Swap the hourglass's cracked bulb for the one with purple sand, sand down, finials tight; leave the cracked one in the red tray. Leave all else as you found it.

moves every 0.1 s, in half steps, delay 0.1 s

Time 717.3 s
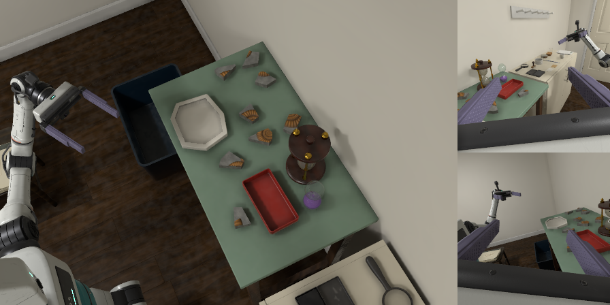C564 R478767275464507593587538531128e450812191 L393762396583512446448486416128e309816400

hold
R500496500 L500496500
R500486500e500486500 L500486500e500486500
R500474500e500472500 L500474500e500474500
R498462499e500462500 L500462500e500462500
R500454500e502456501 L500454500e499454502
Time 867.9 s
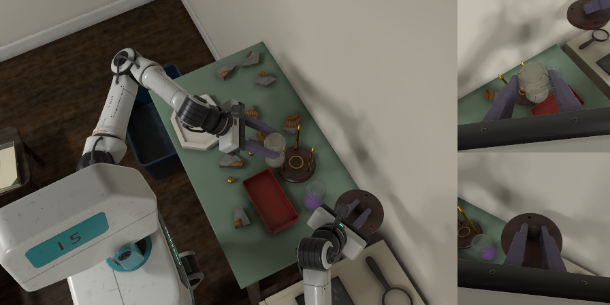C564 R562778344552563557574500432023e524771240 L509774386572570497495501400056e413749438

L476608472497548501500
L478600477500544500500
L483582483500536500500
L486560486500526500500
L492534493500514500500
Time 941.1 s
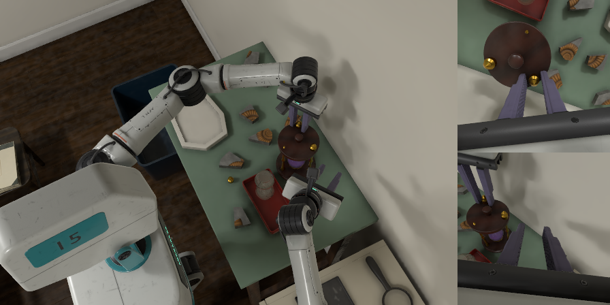C564 R545777368540563566586500448035e525770258 L528799416500600501411500546027e454744418

L500500500498384499500
L500500500498384499500
L499500502500382500500
L500500500500382500500
L500500500500384500500
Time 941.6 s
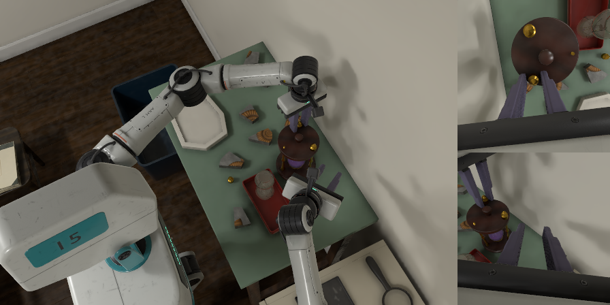C564 R545776368540563566586500448035e525770258 L528799416500600500420500440027e455744418

L500500500500384500500e500492500
L500500500500384500500
L500498500500384500500
L500500500500384500500
L500502500500384500500
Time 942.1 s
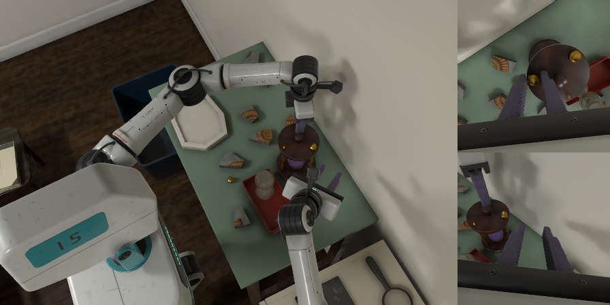C564 R545776368540563566586500448035e525770258 L528798416500600500518500402027e454743418

L500500500500384500500
L500500500500382500500
L500500500500382500500
L502500501500384500500
L502500501500384500500
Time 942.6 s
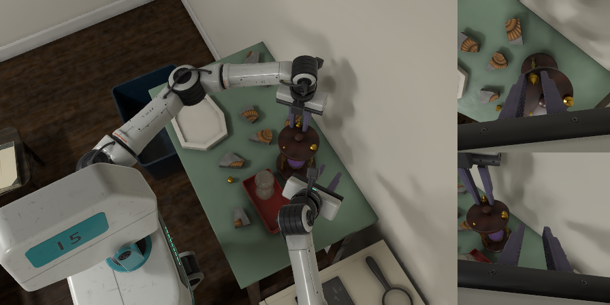C564 R545776368540563566586500448035e525770258 L528799416500600499596500473027e454744418

L500500500500384500500
L498498499500384500500
L500498500499384502500
L500500500499394502500
L500500500500438500500
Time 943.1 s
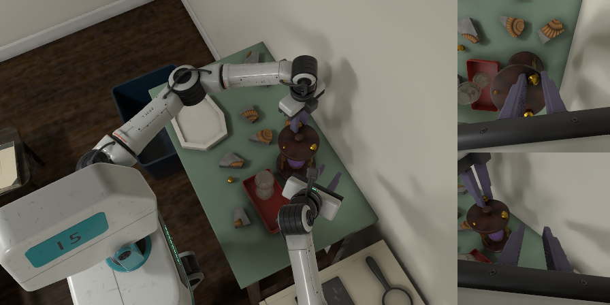C564 R545776368540563566586500448035e525770258 L529798416500600500567500574027e454744418

L500500500500480500500
L500500500
hold
L500500500500502500473
hold
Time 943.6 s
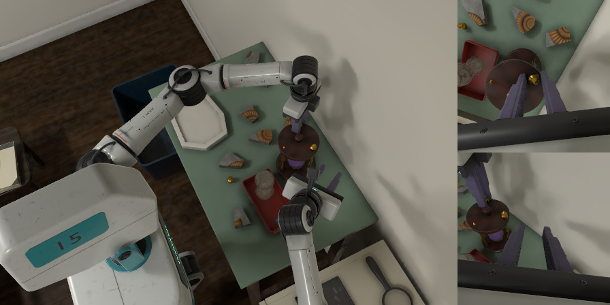C564 R545777368540563566586500448035e525770258 L529798416500600500553500585027e454744418

hold
hold
hold
hold
L500500500500510500500
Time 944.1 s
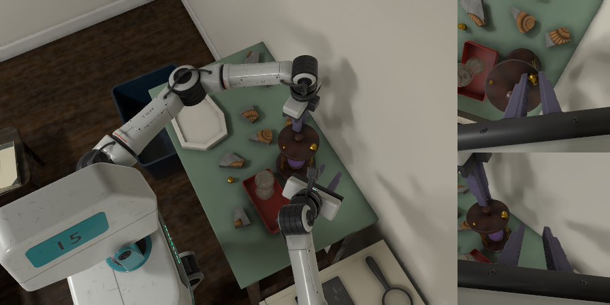C564 R545777368540563566586500448035e525770258 L529798416500600500553500585019e454744418

L500500500500554500500
L500500500500596500500
L500500500500614500500
L500500500500616500500
L500500500500616500500
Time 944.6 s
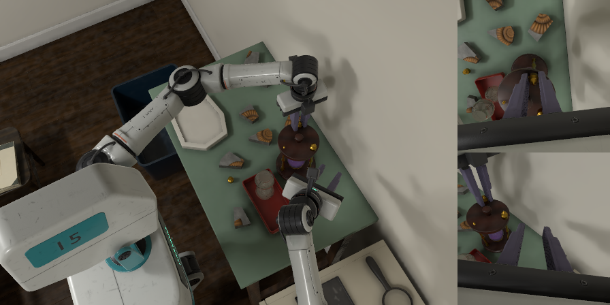C564 R545776368540563566586500448035e525770258 L528798416500600500599500517019e455744418

L500500500500616500500
L500500500500616500500
L500500500500618500500
L501500498500618500500
L501500498500616500500
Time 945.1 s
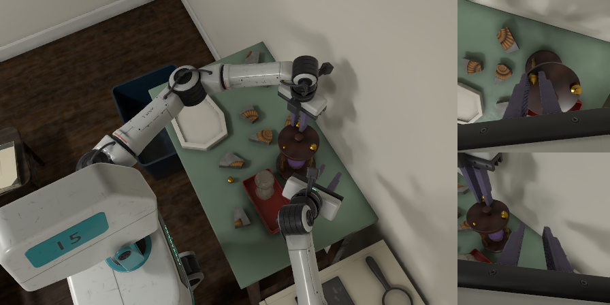C564 R545776368540563566586500448035e525770258 L528798416500600500567500426019e455744418

L503500499500616500500
L503500499498616499500
L501500498498618499500
L501500498500618500500
L501500498500616500500
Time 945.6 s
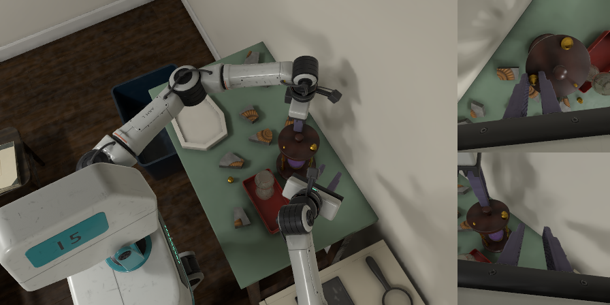C564 R545777368540563566586500448035e525770258 L528799416500600500463500407019e455744418

L499502497500616500500
L499502497500616500500
L499502497499616502500
L501502498499618502500
L499502497499618502500
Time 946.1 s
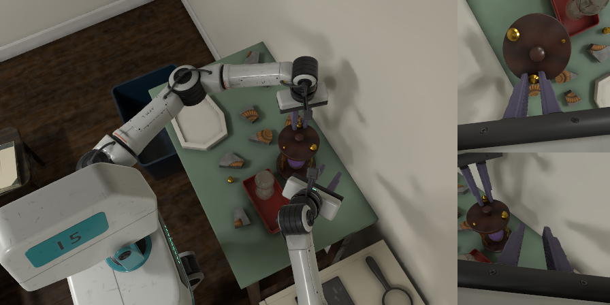C564 R545777368540563566586500448035e525770258 L529798416500600501400500492019e454744418

L499502497499616502500
L499502497499616502500
L499502497499616502500
L498502499499606502500
L498502499499562502500
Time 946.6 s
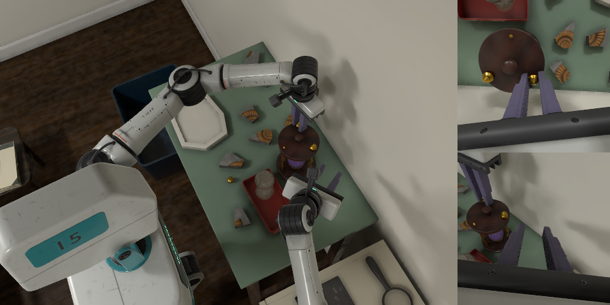C564 R545777368540563566586500448035e525770258 L529799416500600500456500590019e454744418

L499502497500520500500
hold
hold
L498502499499500502510
L498502499499500502508
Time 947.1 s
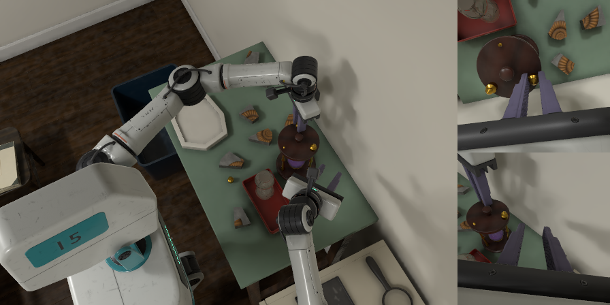C564 R545777368540563566586500448035e525770258 L529799416501600500465500594019e454744418

L499502497500498500500
hold
hold
L499500502
L499500502500488500500
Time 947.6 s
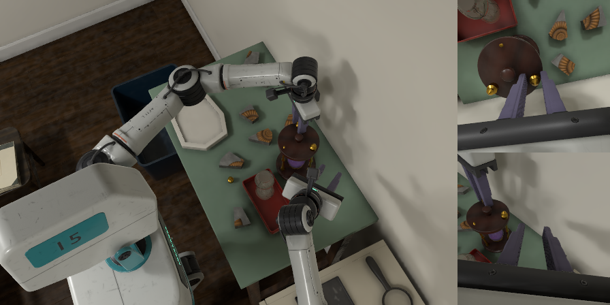C564 R545777368540563566586500448035e525770258 L529799416500600500465500594027e454744418

L499500502500446500500
L500500500500404500500
L500500500500386500500
L500500500500384500500
L500498500500384500500
